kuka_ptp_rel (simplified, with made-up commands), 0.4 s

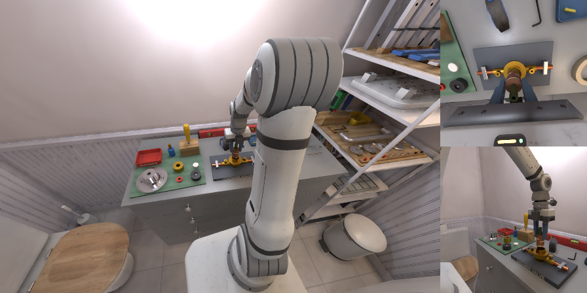R joints 12 13 120 0 47 -5, 473 -90 135, 0 0 -100, -12 -99 0, 34. Torso joints 510. Base. Camera 2 127 664, 68 -20 -70, -28 -96 0

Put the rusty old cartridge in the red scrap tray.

PTP_REL {A1 -10.43, A2 -0.73, A3 -2.78, A4 -0.16, A5 3.48, A6 10.06}
GRIP(0.0)
